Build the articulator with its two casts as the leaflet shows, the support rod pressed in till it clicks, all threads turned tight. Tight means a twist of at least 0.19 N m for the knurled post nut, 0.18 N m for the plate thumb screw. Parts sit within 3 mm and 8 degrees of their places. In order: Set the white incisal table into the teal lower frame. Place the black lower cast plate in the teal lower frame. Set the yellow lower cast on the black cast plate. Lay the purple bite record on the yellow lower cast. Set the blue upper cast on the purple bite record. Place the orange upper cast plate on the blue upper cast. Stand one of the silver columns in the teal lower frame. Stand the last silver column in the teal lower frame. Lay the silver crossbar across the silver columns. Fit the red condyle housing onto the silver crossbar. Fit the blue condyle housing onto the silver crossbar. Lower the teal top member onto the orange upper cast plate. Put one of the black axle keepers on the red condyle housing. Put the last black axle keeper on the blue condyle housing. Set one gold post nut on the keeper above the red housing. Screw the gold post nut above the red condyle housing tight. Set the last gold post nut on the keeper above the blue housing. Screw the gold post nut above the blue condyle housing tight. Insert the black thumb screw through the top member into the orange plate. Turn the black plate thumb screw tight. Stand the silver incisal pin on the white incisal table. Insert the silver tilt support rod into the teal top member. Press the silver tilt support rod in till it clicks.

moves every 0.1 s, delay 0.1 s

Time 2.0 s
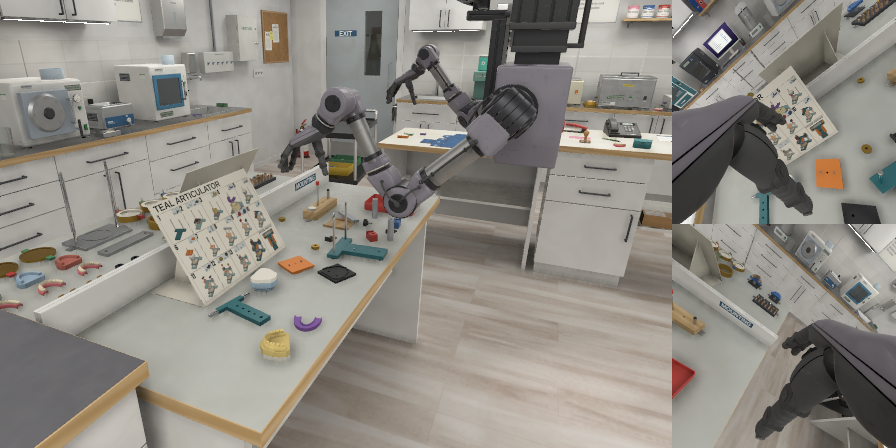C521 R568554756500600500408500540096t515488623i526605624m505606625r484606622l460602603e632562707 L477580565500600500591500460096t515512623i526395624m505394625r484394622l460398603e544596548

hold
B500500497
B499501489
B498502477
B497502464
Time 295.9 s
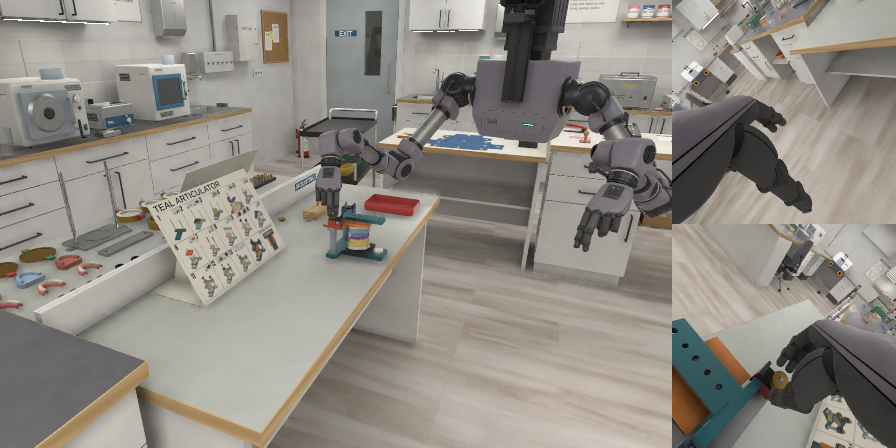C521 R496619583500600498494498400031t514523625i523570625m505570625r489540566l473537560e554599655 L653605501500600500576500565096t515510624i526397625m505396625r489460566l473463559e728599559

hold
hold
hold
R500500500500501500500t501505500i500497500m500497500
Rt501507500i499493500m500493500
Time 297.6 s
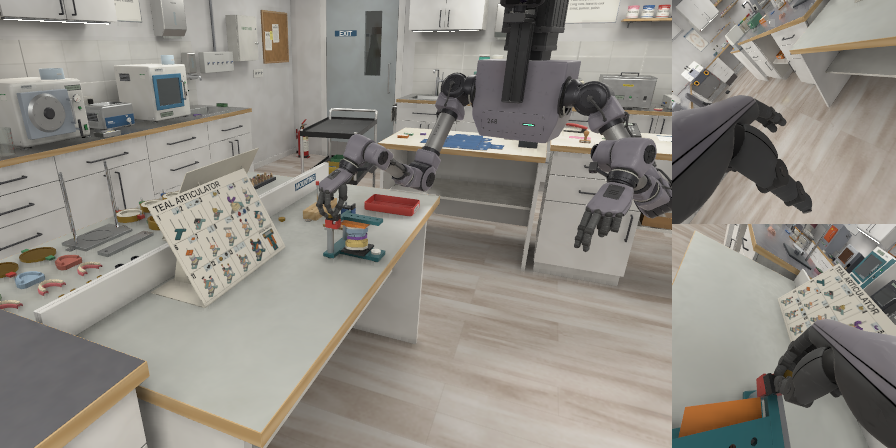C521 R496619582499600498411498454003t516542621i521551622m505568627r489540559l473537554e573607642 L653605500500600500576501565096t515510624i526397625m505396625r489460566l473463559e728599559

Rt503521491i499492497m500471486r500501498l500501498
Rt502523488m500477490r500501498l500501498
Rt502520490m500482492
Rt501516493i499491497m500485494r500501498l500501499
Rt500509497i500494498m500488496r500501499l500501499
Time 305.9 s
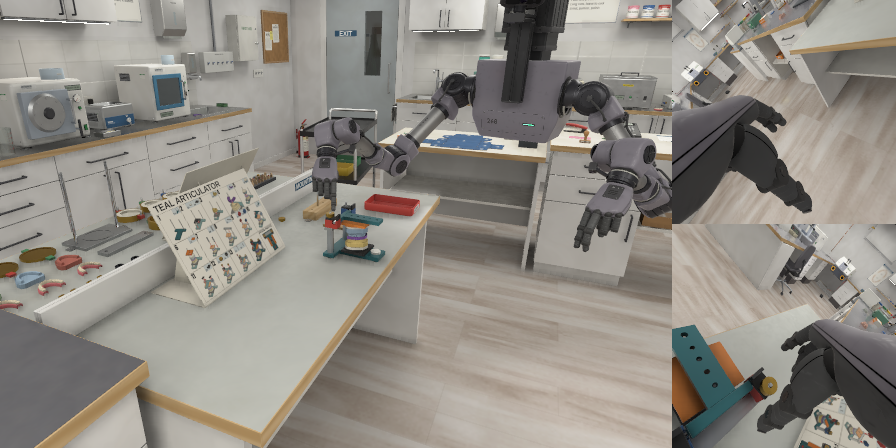C521 R494610584500600498497498400070t515489623i526604625m505544576r489540566l473538559e549595655 L653605501500600500576500565096t515510624i526397625m505396625r489460566l473463559e728599559

Rm500500497
hold
R500500500501501500500t500507501i500495501m500500499
R501501499503505499500t500510501i499491501
R503502497505509499500t500513501i499489501
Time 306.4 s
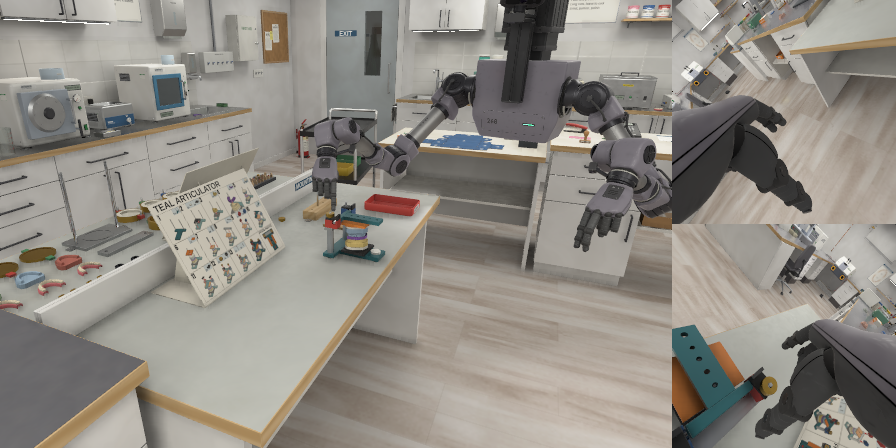C521 R493610584500600499496499400066t515492624i526602625m505544575r489540566l473538559e550595654 L653605501500600500576500565096t515510624i526397625m505396625r489460566l473463559e728599559

R503503497506511499500t500512500i499489500
R503503497506512499500t500511500i499490500
R503503497507512499500t500511500i499489500
R504504497507512499500i499489500
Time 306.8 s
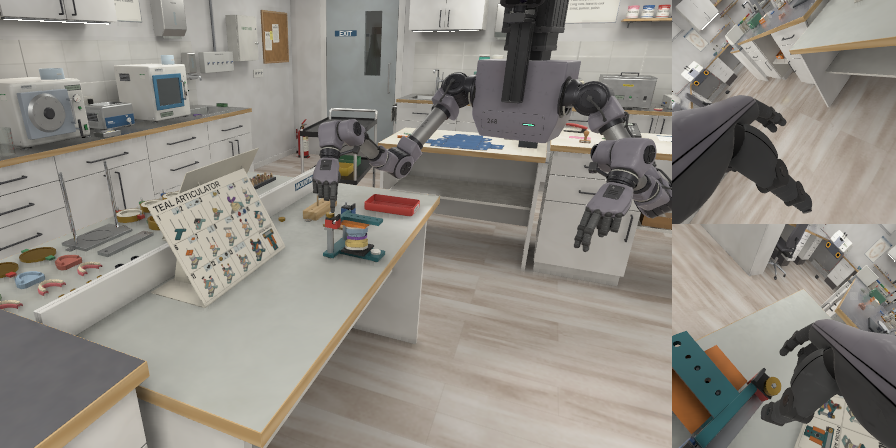C521 R495612583503600509478509403042t515508624i524586626m505544574r489540566l473538559e554596648 L653605501500600500576500565096t515510624i526397625m505396625r489460566l473463559e728599559

R503503497507512499500t500506500i500495500
R503503497507512499500t500504500i500496500
R503503496507512499500i500498500
R503504497507512499500
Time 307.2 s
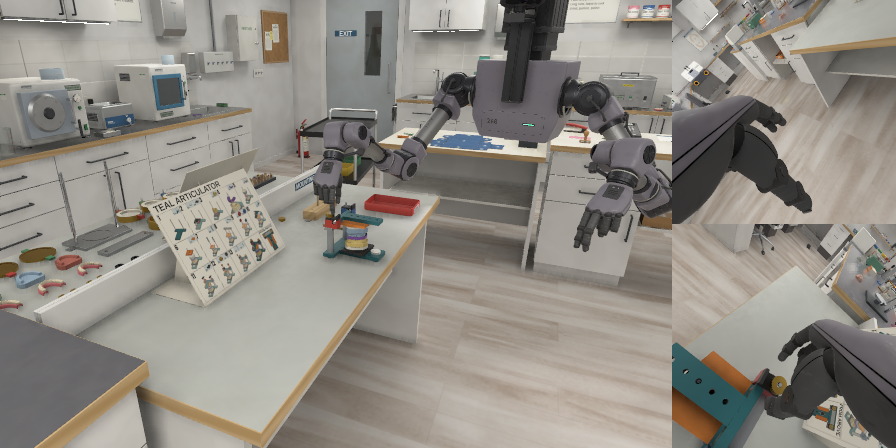C521 R497613582507598518461519410032t515514624i523579626m505544574r489540566l473538559e558596641 L653605501500600500576500565096t515510624i526397625m505396625r489460566l473463559e728599559

R503503498507512499500t500507500i499491499m500500499r500500499l500500499
R503503497506512499500t499500500i500499500m500500499r500500501l500499500
R502505497505510499500t499500500m500500501
R501507498504507500500m500500501r500500501l500500501
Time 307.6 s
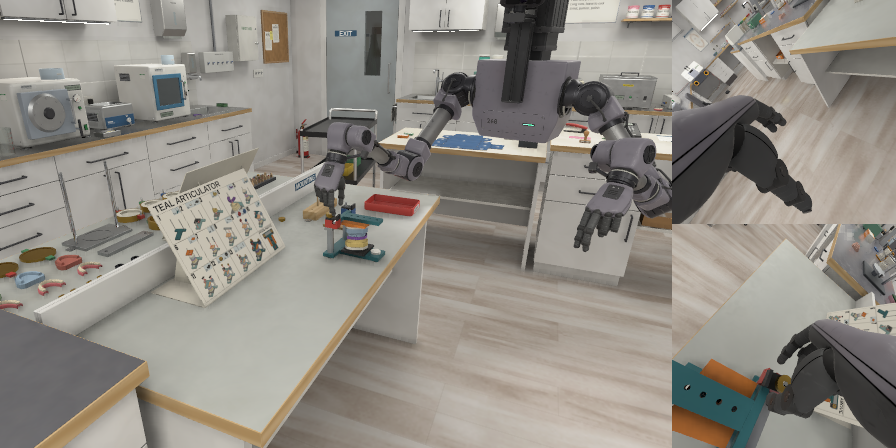C521 R498615581512596524448526418027t515517624i523575625m505544574r489540566l473537559e560595635 L653605501500600500576500565096t515510624i526397625m505396625r489460566l473463559e728599559

R501508500503504500500t500499500
R501509500501501500500
R500509500
R499509500
